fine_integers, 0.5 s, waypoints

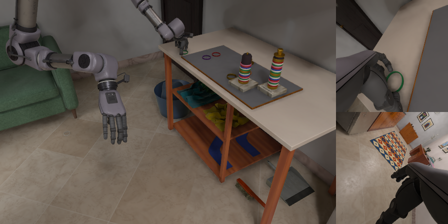R 299 -288 765, -8 -23 -97, 89 -46 3, 96, tips 15 -12 123, 26 105 124, 5 106 125, -16 106 122, -40 102 103. L 76 554 665, -1 1 -100, 31 -95 -1, 32, tips 15 -14 110, 24 -78 111, 5 -44 74, -11 -40 66, -27 -38 59. Base. Camera 855 -779 1363, -45 66 -59, 84 54 -4
29874,-28814,76547,25461,15347,-2852,9600,1502,-1206,12306,2593,10549,12441,500,10639,12530,-1611,10625,12172,-3973,10207,10316,7551,55444,66545,-30955,-4992,66,3211,1545,-1378,10991,2372,-7812,11122,500,-4365,7433,-1130,-4001,6587,-2706,-3765,5907,0,0,0

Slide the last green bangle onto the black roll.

29881,-28833,76558,25459,15347,-2852,9600,1499,-1201,12307,2592,10539,12445,500,10631,12533,-1610,10615,12175,-3972,10200,10320,7528,55490,66125,-30960,-4992,71,2553,1549,-1780,10854,2370,-7463,10972,500,-4365,7233,-1130,-4001,6387,-2733,-3748,5833,11,-10,-1
